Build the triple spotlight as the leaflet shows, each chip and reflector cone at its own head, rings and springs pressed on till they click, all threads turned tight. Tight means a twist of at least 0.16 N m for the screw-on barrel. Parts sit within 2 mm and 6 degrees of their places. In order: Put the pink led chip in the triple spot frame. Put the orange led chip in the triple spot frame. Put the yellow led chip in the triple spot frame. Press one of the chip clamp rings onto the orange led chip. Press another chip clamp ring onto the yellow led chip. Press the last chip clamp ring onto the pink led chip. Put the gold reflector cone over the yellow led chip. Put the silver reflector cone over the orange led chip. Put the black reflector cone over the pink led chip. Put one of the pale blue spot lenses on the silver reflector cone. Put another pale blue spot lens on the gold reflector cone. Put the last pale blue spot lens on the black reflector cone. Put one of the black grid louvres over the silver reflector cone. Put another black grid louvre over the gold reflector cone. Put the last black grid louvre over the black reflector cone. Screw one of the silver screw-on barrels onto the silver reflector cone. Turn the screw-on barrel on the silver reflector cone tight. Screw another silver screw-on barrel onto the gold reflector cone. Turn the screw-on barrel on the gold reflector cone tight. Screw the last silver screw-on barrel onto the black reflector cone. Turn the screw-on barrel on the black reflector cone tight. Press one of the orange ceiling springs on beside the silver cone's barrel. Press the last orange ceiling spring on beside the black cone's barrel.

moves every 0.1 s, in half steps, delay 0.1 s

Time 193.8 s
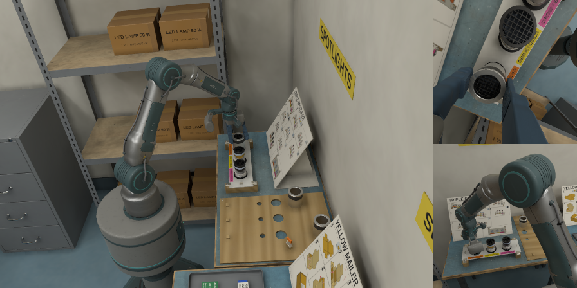C537 R491777621500600500400500492059e434656570

R507498526501620498500
R514498524501620498500
R521498519501620498500
R524498514500620497500
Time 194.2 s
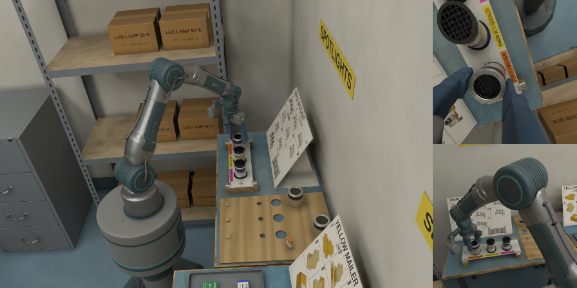C537 R493778627499600500429499571059e436659573

R527498508500618497500
R529498503498618496500
R529498495498618496500
R529498490497620497500
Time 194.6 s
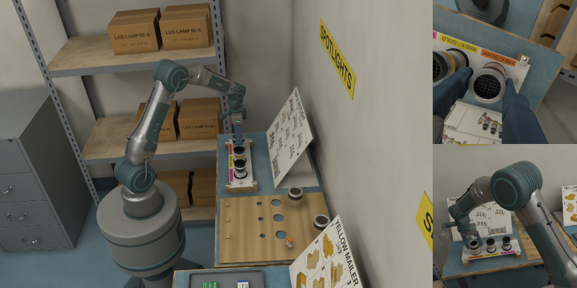C537 R499778629500600501508499600059e439661575

R527498483497620497500
R523498478496620499500
R518500471496618499500
R515500471494602498490
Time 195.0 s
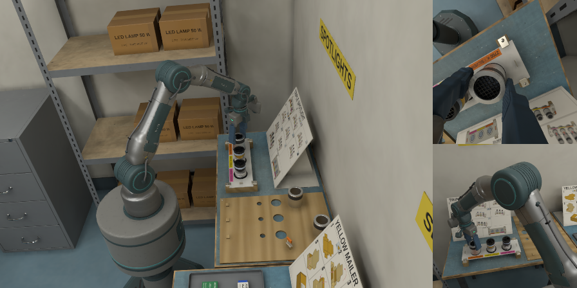C537 R504777626500600501579499561059e442663574

R507500472494582498490
R502502481497564497490
R501502483498550499500
R498504486499536502500
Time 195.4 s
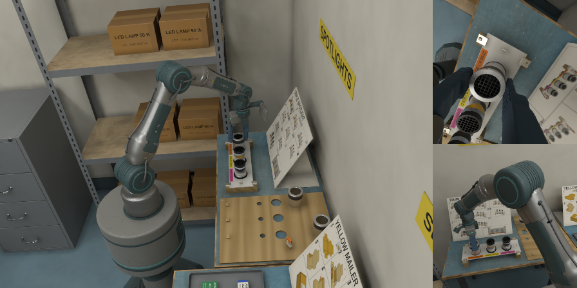C537 R506777622501600500599499513059e442662572

R499504492499526502500
hold
hold
hold
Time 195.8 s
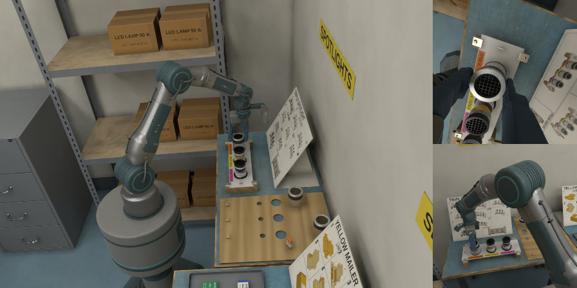C537 R506777621500600500600500500059e442662572

R498502496498506499510
R498502496498506499508
hold
hold
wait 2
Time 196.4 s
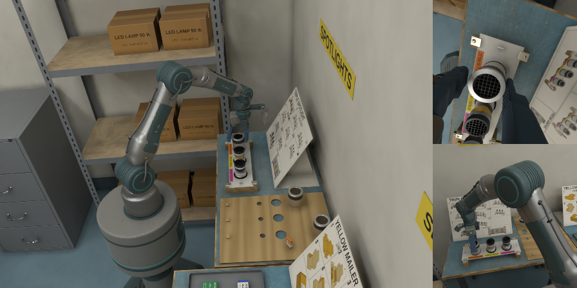C537 R506778621500600499600500498067e442662572

R498488499
R501472498
R502452494500498500500
R504440488500496500500
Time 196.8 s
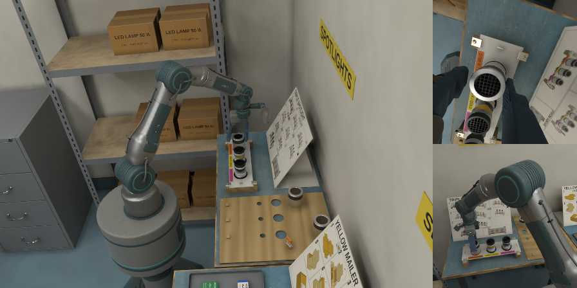C537 R506776621500600499600500498067e442661571

R512444466500480500500
R527462432500456500500
R537482409500434500500
R538492405502424501500
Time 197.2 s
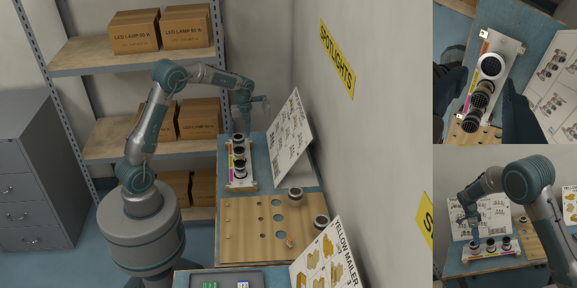C537 R509765614501600499599499513067e439658566

R533496414500420500500
R531496420500418500500
R527498424500418500500
R526498426500420500500
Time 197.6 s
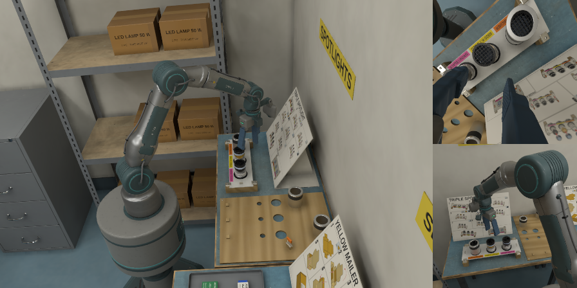C537 R517765596501600500576500565067e441656558

R526498429500420500500
R527496432500418500500
R525498433500418500500
R525498433500420500500
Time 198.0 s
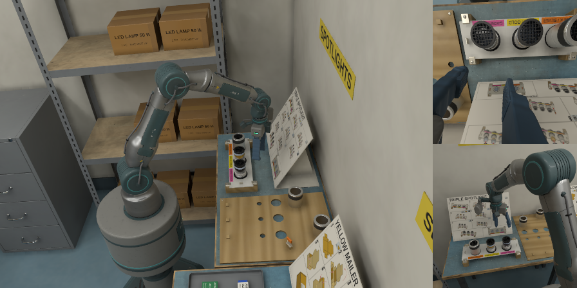C537 R523765581500600501528499596067e443656552

R525498433500420500500
R527498432500418500500
R527498432498418499500
R526496429498420499500
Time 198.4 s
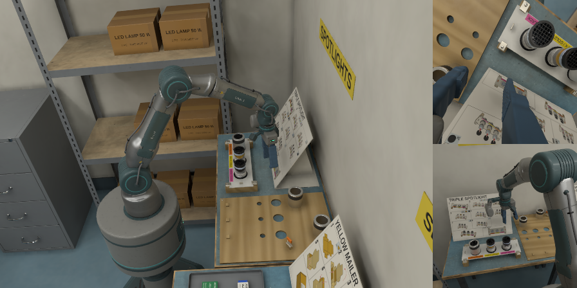C537 R529765567500600501470499595067e446657547

R526496429500420500500
R529498426500418500500
R531500420498418499500
R533504414498420499500
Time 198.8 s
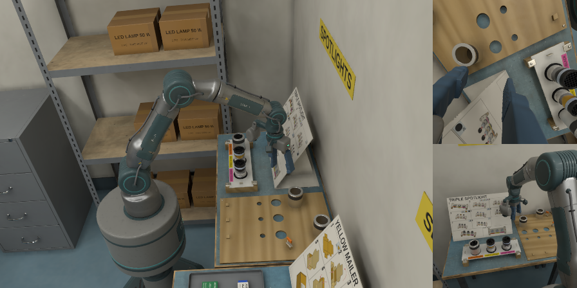C537 R535765553500600501422499563067e450658541

R532516415500424500500
R530538421500432500500
R524546442498450499500
R512544469498474499500
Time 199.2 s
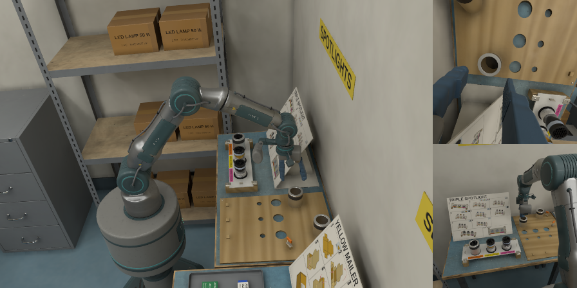C537 R542769535499600501401499513067e456663534

R502530491
R496514499
hold
hold
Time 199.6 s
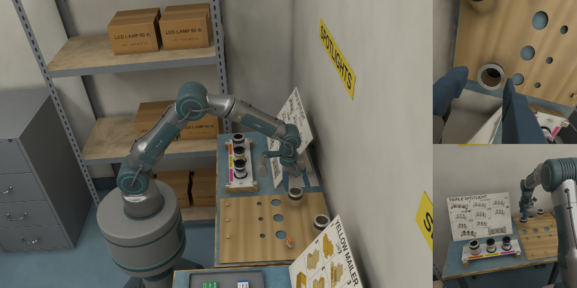C537 R544776531500600501400500501067e460666532

hold
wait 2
R497496503
hold
R499498502
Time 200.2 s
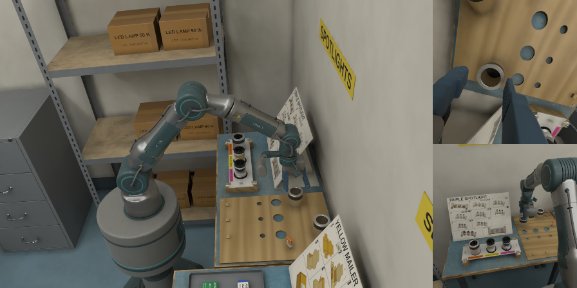C537 R543776531500600500400500502067e460666533

hold
hold
R497512500
R498528499
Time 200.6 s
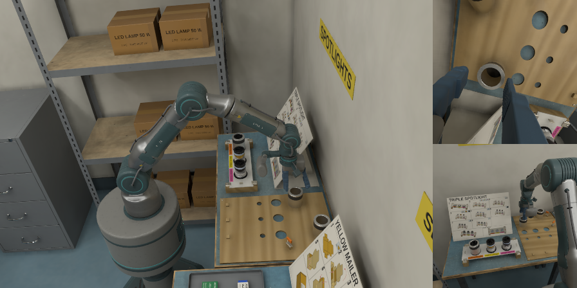C537 R544776531500600500400500502067e460666533

R498540499
R498542499
R497534500
R502520501
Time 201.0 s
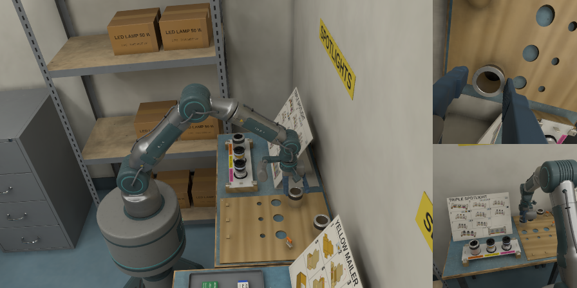C537 R544784531500600500400500501067e463669533

R502506501
hold
hold
R497498500498500499484
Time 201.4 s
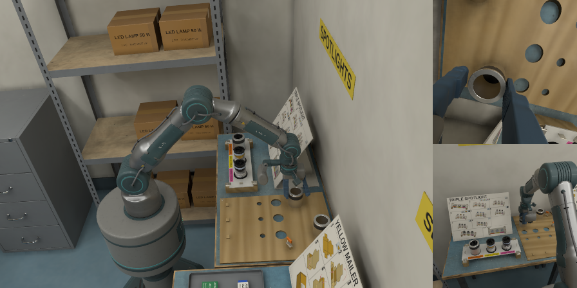C537 R544787531500600500400500502067e464670533

hold
hold
hold
hold
